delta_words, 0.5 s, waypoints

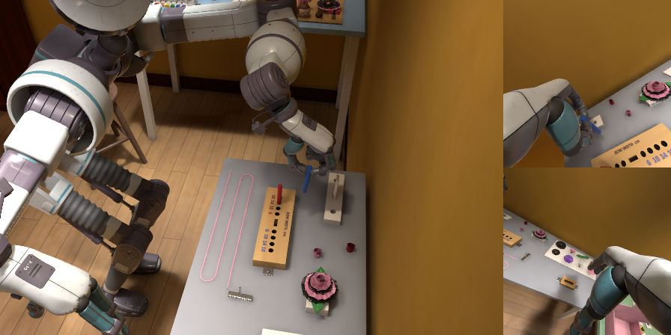R -267 669 362, 0 100 0, 96 0 -28, 119, tips 21 -14 152, 30 130 154, 6 130 155. L 138 805 826, 0 100 0, -99 0 16, 0, tips 24 -43 133, 28 -70 136, 9 -56 79. Camera 988, 0 69 72, 100 0 0

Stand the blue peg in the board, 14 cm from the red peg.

R left 1 down 2 tipaway 0t500500500i500500500m500500500 L left 66 down 31 near 82 tipaway 0t501493497i501507496m500500501
